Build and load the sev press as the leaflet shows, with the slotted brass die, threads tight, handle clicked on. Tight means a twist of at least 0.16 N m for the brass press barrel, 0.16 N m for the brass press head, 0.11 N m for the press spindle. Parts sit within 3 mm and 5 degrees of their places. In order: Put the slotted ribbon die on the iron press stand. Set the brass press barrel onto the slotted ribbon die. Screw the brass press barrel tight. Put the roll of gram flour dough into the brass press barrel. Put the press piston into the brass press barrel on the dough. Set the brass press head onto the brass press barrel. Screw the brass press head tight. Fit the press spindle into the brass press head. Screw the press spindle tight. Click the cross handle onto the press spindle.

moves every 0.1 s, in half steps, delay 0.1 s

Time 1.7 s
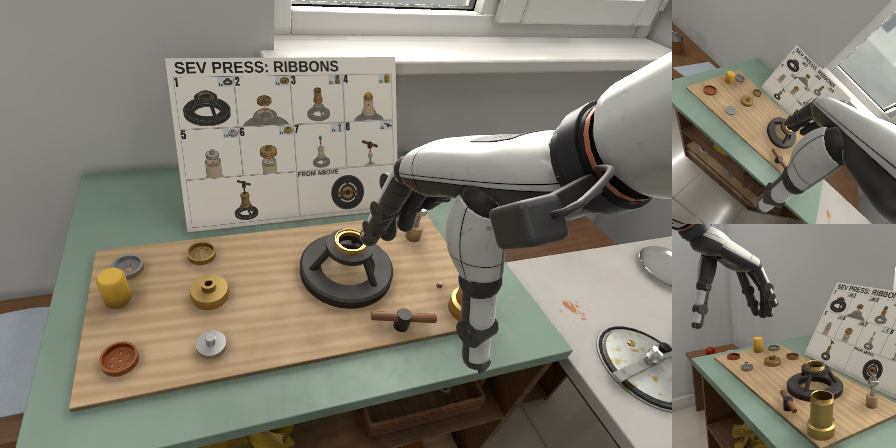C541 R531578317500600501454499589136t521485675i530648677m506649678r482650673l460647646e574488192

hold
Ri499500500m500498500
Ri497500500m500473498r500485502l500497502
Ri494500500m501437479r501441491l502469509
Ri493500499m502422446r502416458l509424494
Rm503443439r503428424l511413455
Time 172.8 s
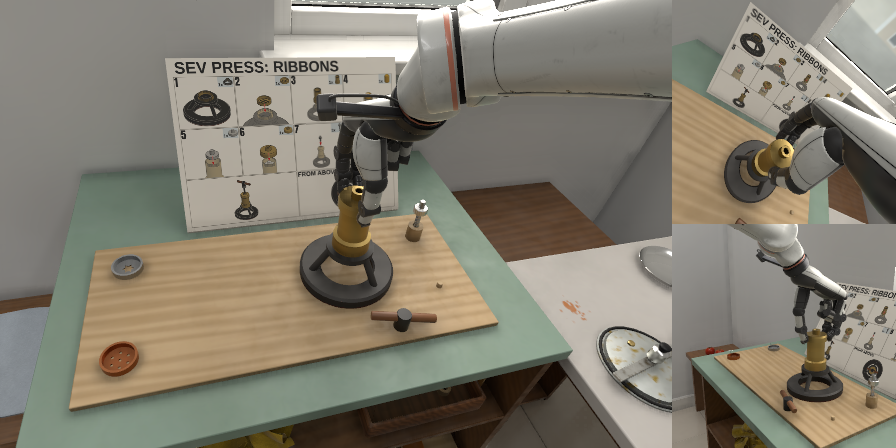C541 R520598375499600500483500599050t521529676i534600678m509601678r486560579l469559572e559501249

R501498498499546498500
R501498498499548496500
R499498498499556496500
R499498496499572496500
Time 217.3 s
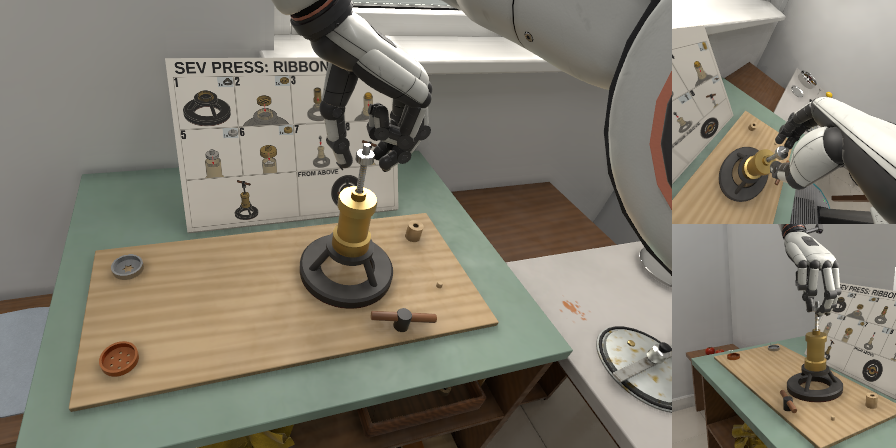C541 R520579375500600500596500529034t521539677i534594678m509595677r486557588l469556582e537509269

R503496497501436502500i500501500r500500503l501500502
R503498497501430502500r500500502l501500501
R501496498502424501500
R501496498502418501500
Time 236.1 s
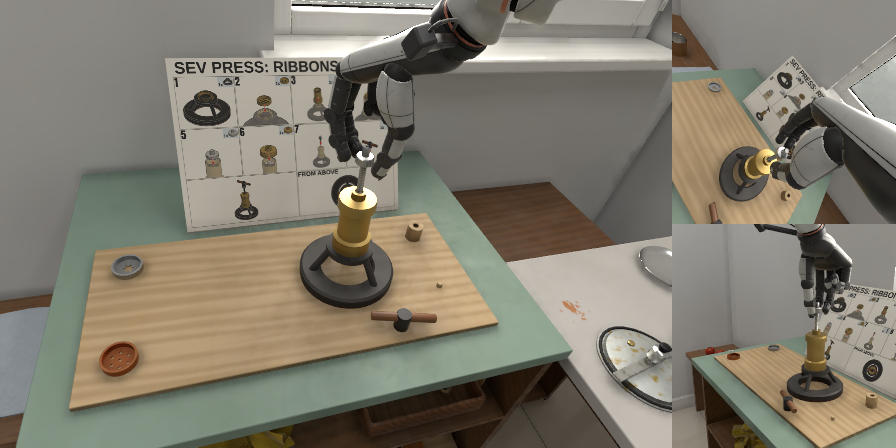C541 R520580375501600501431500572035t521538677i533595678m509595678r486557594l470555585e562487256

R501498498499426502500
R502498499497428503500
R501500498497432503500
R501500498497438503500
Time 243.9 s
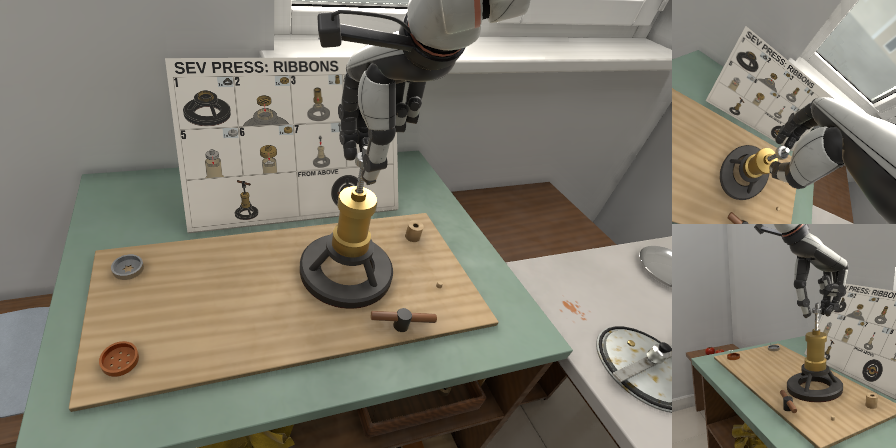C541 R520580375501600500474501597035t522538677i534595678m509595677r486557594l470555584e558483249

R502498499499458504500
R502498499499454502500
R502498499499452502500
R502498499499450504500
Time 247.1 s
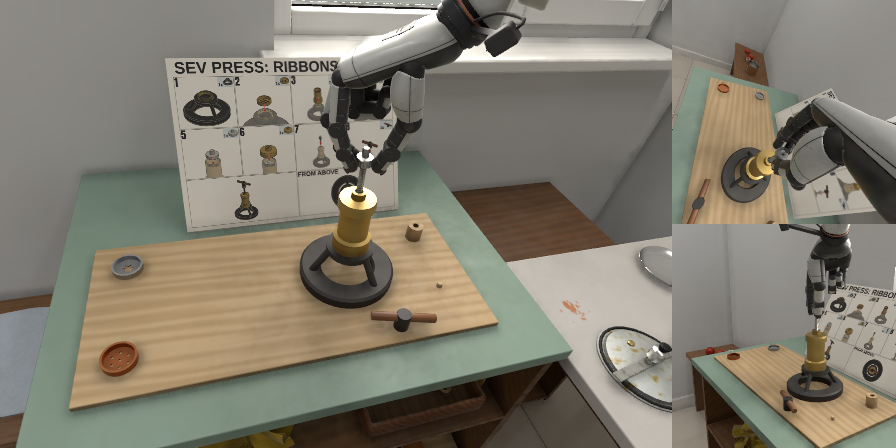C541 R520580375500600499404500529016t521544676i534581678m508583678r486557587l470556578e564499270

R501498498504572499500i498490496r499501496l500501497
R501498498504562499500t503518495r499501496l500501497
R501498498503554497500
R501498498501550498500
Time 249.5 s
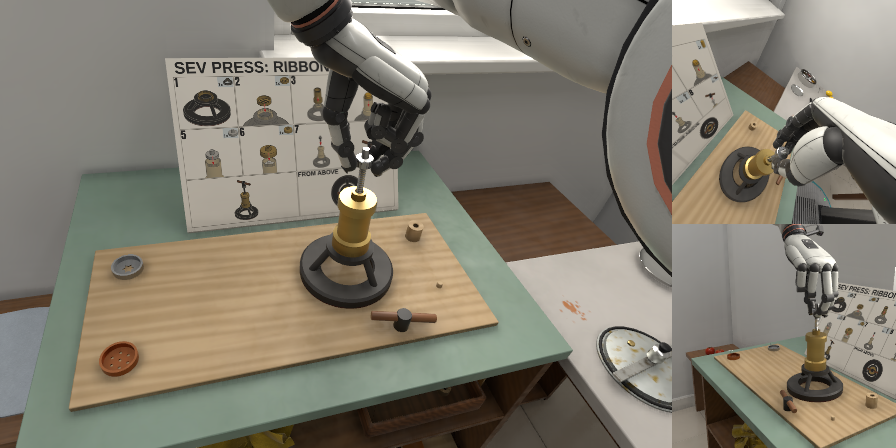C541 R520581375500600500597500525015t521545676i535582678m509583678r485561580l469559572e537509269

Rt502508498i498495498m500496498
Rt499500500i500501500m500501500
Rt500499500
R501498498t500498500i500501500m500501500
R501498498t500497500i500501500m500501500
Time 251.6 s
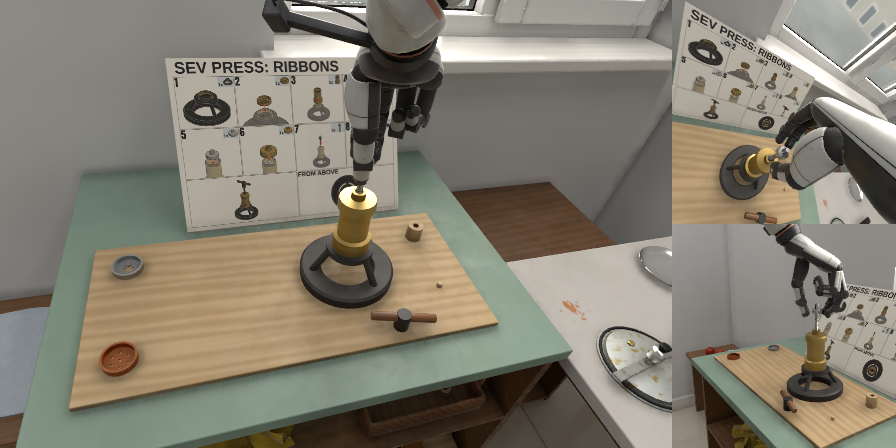C541 R520581374501600499515501599035t521538676i534594678m509595677r486557594l470556585e554484250

R503498497501454504500
R504496499501456504500
R504496501501458504500
R500496500501458504500
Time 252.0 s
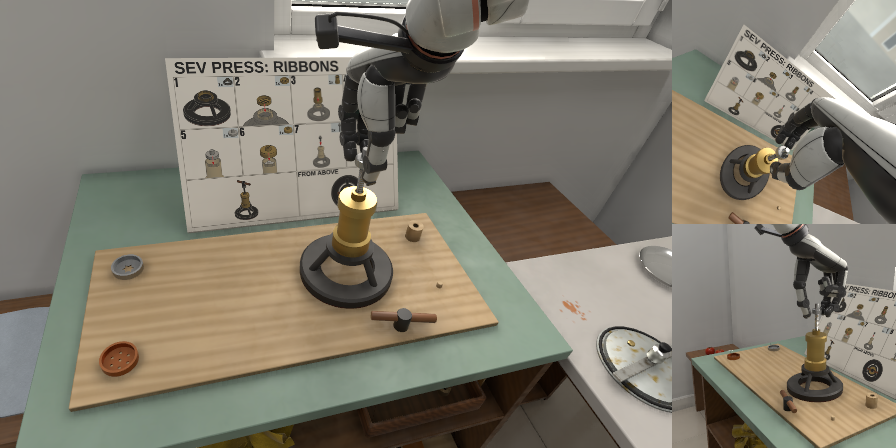C541 R520581374501600499480501598035t521538676i534594678m509595677r486557594l470556585e558483249

R502498499501458504500
R502498499499456502500
R502496499499452502500
R500496500499450504500
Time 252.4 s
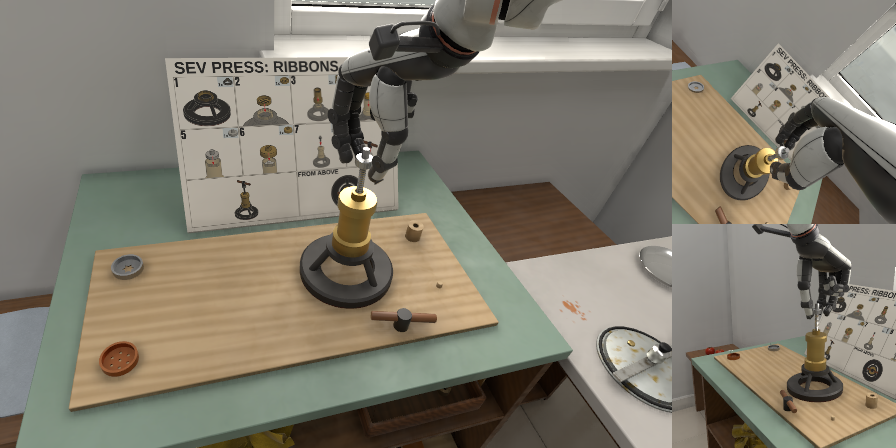C541 R520581375502600500449501586035t521538676i534594678m509595677r486557594l470556585e561484253

R500496500499448504500
R502498499499440504500
R501500498499430502500
R502500499499426502500
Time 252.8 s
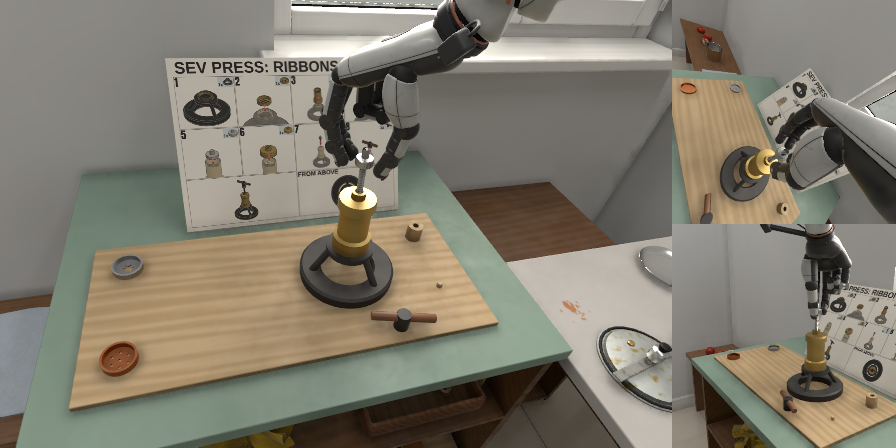C541 R520581375501600501415501553035t521538676i534594678m509595677r486557594l470556585e563490260

R500498500497430503500
R501498498497434503500
R501500498497452503500
R501500498496478501500
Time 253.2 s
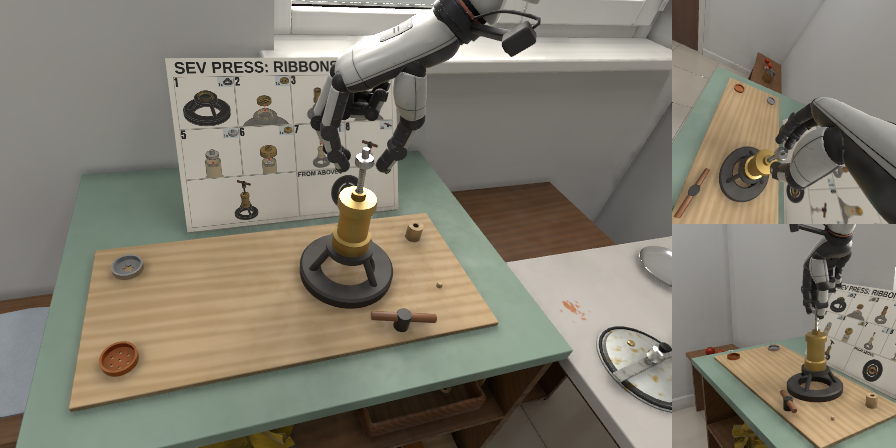C541 R520580375501600501400500509035t521538676i534594678m509595677r486557594l470556585e564504274

R501498498498496501500
hold
hold
Ri500501500
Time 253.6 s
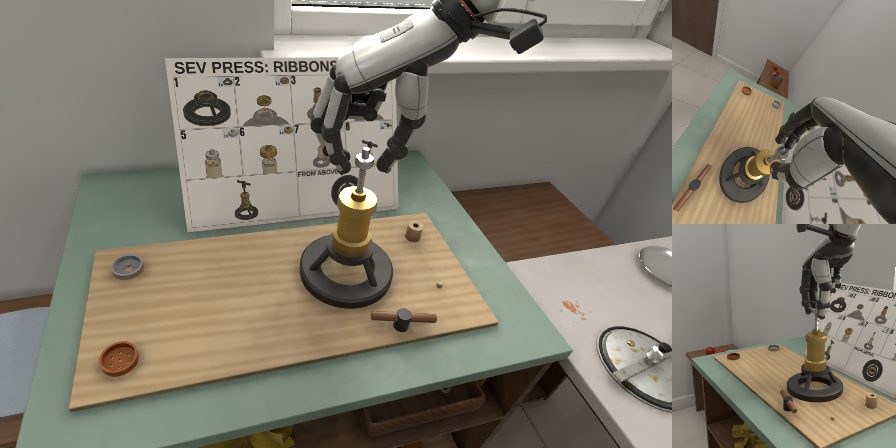C541 R520581375500600500400500500035t521538676i534594678m509595677r486557594l470556585e564509277

Rt500504500i500497500m500496500
hold
Rt500504500m500496500
Rt500504500i500496500m500496500
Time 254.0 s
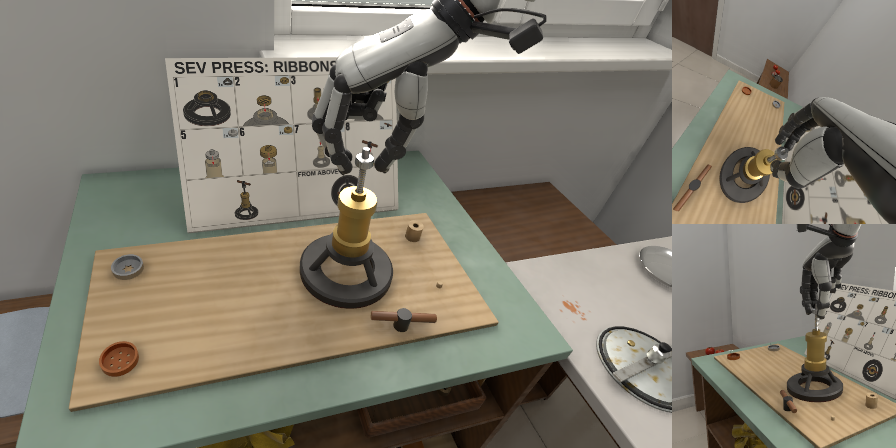C541 R520581375500600500400500500030t521541676i534592678m509592677r486557594l470556585e564509277

Rm500496500
Rt500503500i500496500m500496500
Rt500498500i500496500m500496500
Rt500498500i500496500m500496500
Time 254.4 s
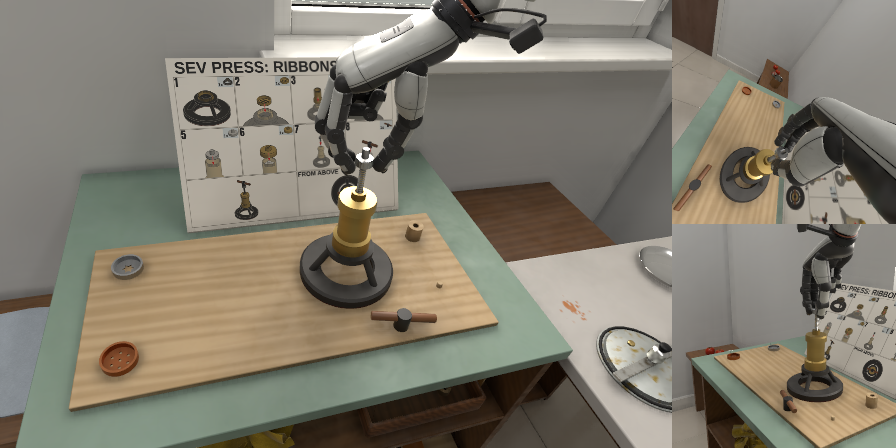C541 R520581375500600500400500500022t521544677i534588678m509587678r486557594l470556585e564509277

Ri500496500m500496500
Ri500496500m500496500
Ri500496500m500501500
Ri500499500
Rt501507499i499498499m500497499r500500499l500500499
Rt501511497i499497498m500494498r500500496l501500496
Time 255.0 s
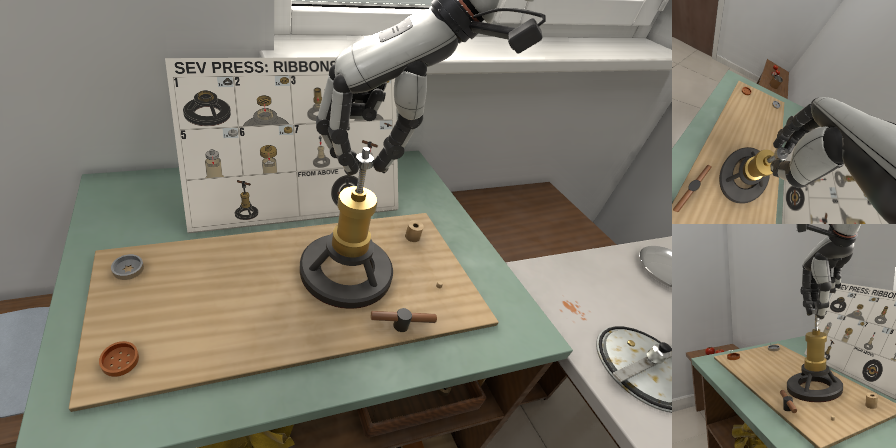C541 R520581375500600500400500500021t521541677i534583678m509584678r486557594l470556585e564509277

R501498498500518500500t501509498i499497499m500495499
R499498498500544500500t501509498i499496499m500495498r500500496l501501496
R499498498500562500500t501512497i499494498m500494497r500500496l501501496
R501498498502572499500t501514497i499493498m500493497r500501496
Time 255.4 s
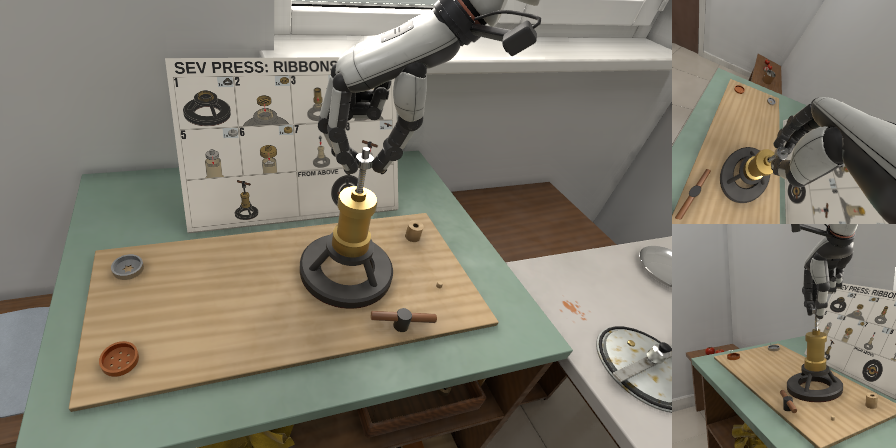C541 R520581375500600499401500515018t521544676i534583678m509583678r486557590l470556581e564504273

R501498498504576499500t501516496r500501496l500501497
R501498498504574499500t502517495i498493498m499492497r500501496l500501497
R499498498502562499500r500501496l500501497
R499498498501554498500i498492497r500501496l500501497
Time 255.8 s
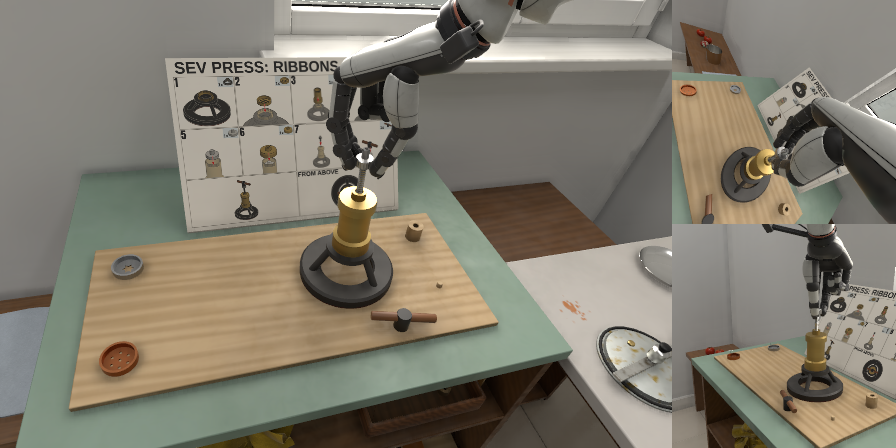C541 R520581375499600499419500559016t521545676i534582678m509583678r486558585l470557577e563490260

R501498498503552497500r500501497l500501497
R501498496503548497500
R501498496501544498500r499502498
R499498498501542498500
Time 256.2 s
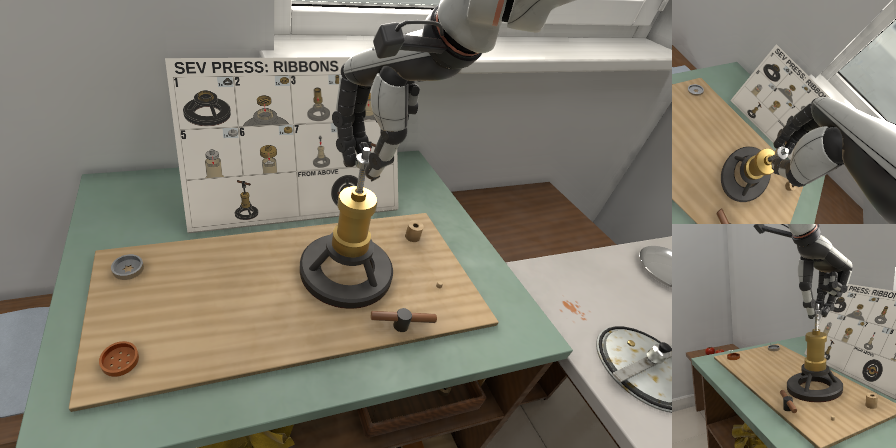C541 R520581375499600499454500589016t521545676i534583678m508583678r486559581l469559573e561484252

R499498498501542498500
R501498498501544496500
R499498498501546496500
R499498498501546498500
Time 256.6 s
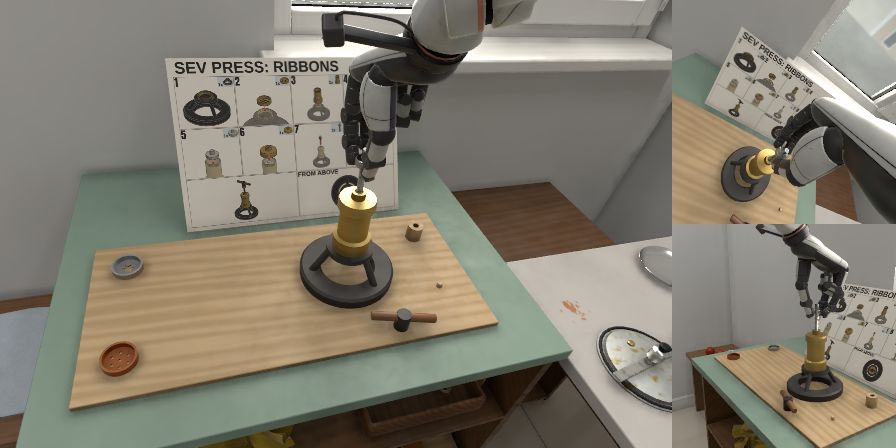C541 R520581375499600500484500599016t521545676i534583678m508583678r485560580l469559572e558483249

R499498498501548498500
R499498498499550496500
R499498498499564496500
R501498498501576496500
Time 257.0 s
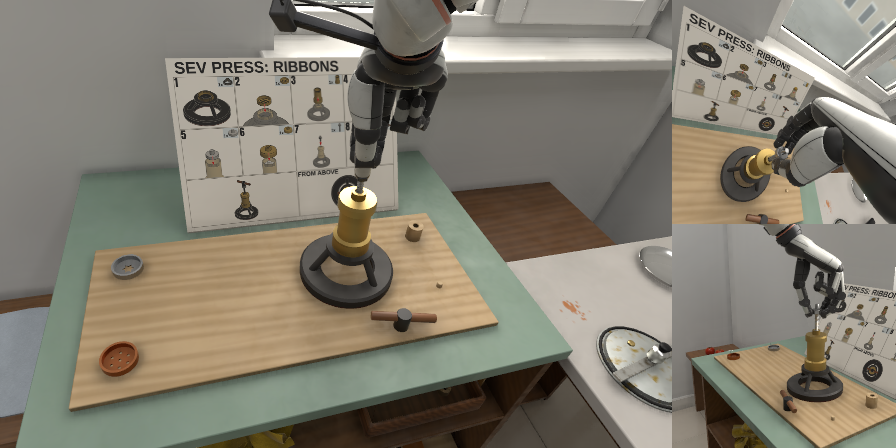C541 R520581375499600500515500599016t521545676i534583678m508583678r485560580l469559572e554484250

R499496498501584496500
R499496498499584496500
R499498498499580498500
R499496498499574498500
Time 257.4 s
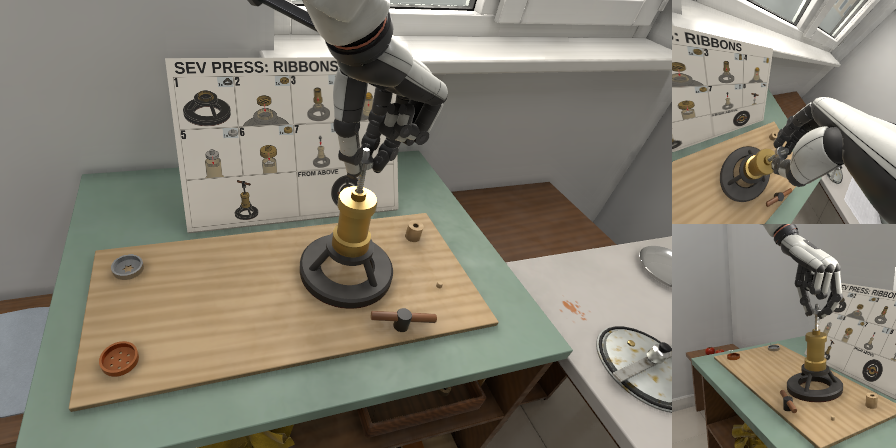C541 R520581375499600500572500570016t521545676i534583678m508582678r485560580l469559572e544492257

R499496498499568496500
R499498498498552499500
R499496498498526501500
hold
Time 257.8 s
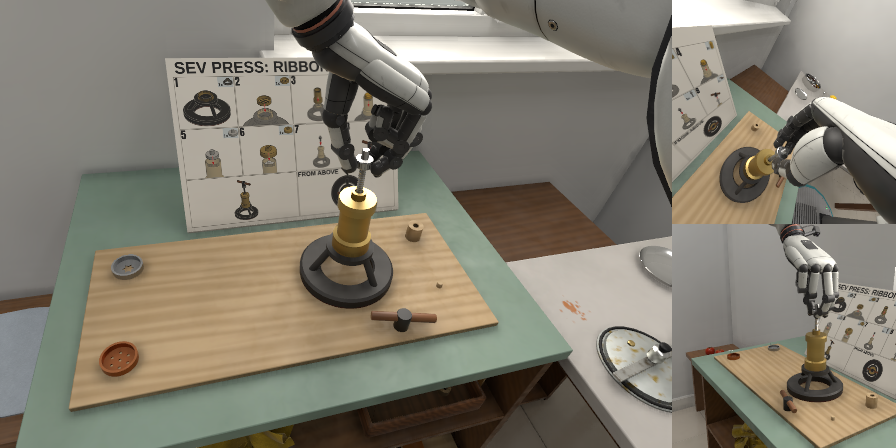C541 R520581375500600501596500528016t521545676i534583678m508583678r485560580l469559572e537508268

hold
Rt501512497i499494498m500493497
Rt500504499i500498499m500498499
Rt500499500i500501500m500501500
Rt500499500i500501500m500501500
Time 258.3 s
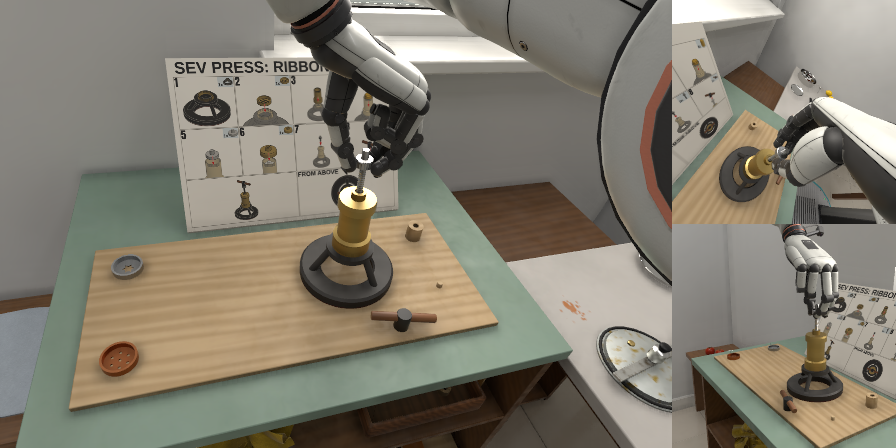C541 R520581375500600500597500525017t521545676i534583678m508583678r485560580l469559572e537510270

Rt500498500i499502500m500502500
Rt500497500i500502500
Rt500494500i500507500m500507500r500499502l500499502
R501500498i500510500m500511499r501496504l501497504
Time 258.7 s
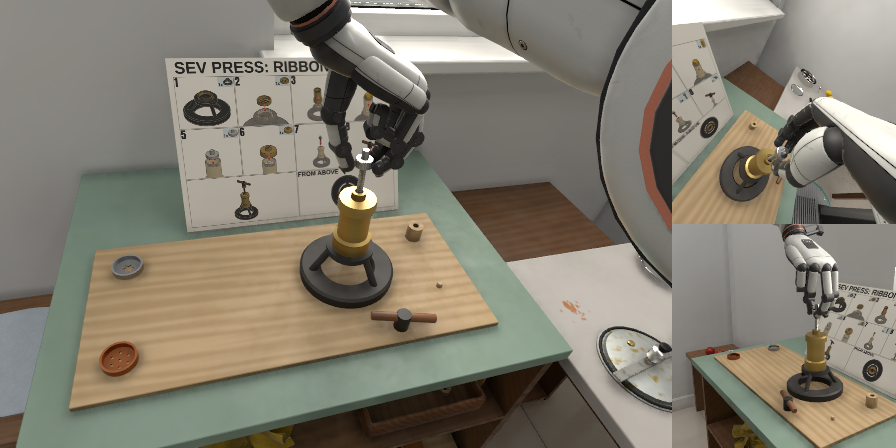C541 R520581375500600500597500525022t520543676i534586678m508586678r485560580l469559572e537510270

Rt501497500i500507500m501510499r500498508l501497507
Rm501504500r500499506l501499505
R502498499500496500500r500500504l501500503
R504498499500472500500r500500503l501500502
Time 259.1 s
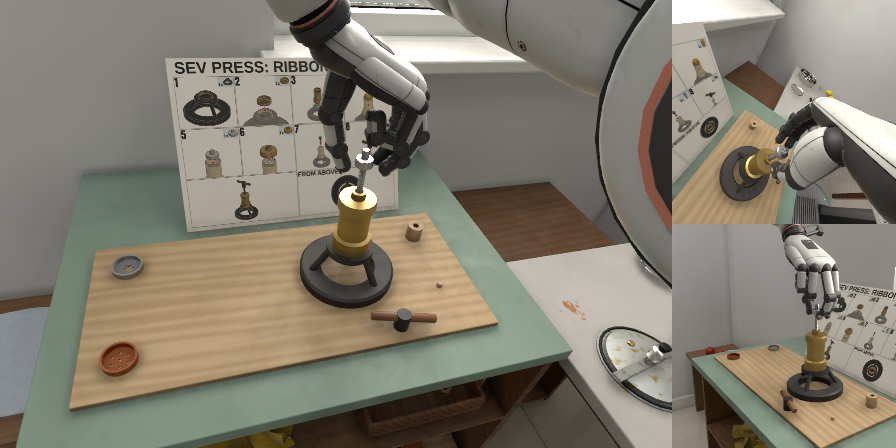C541 R520581375500600500597500525036t521538676i534595678m509596677r486558587l469556579e536510270

R503498497500446500500m500499500r500500503l500500502
R503494495500434500500r500500503l500500502
R501496498501426502500r500500503l500500502
R500496500501420504500r500500503l501500502
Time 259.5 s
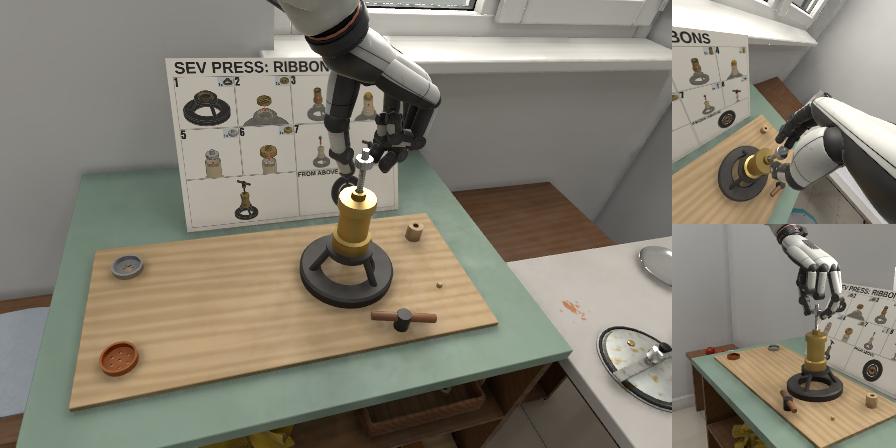C541 R520581375501600499579500561035t521538676i534595678m509595678r486557591l469556581e541498262

R501496498503414503500l501500502
R501496498503412503500l501500502
R501496498503424503500r500500501
R504496499501440504500
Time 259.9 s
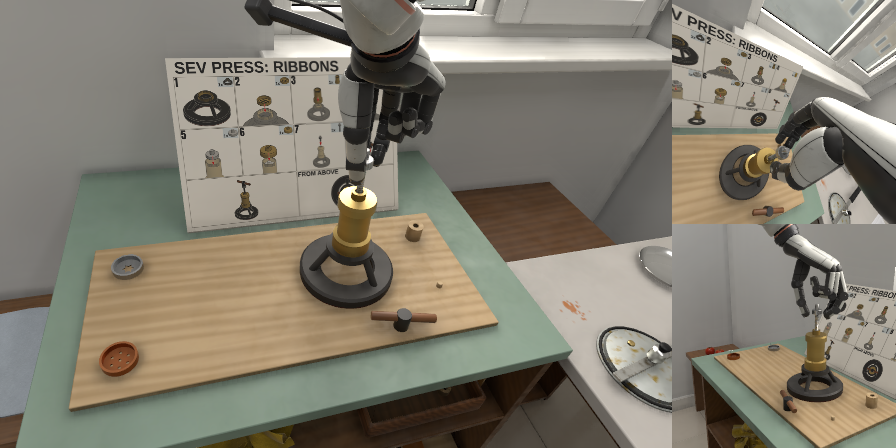C541 R520581375501600499527501596035t521538676i534595678m509595678r486557593l470556584e551486252

R501496498501450504500
R504496499501452504500
R504496499501454504500
R502496499501458504500
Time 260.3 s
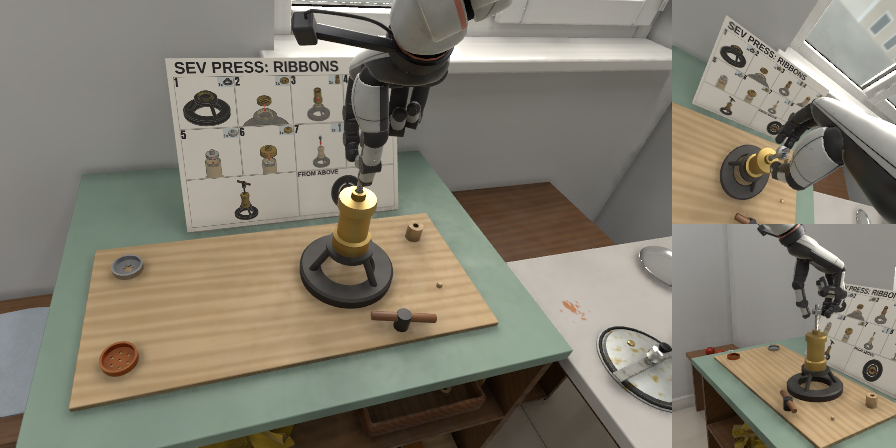C541 R520581374502600499492501600035t521538676i534595678m509595678r486557594l470556584e556483249

R502496499501458504500
R502496499499458504500
R502498499499458504500
R502498499501454504500
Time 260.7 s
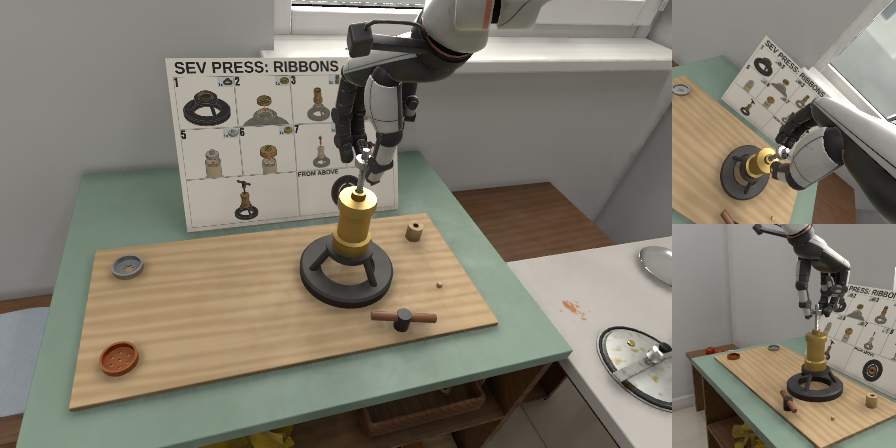C541 R520581375501600500457501590035t521538676i534595678m509595678r486557594l470556584e560484251

R502498499501450504500
R502496499499450504500
R500498500499446502500
R500498500499436502500
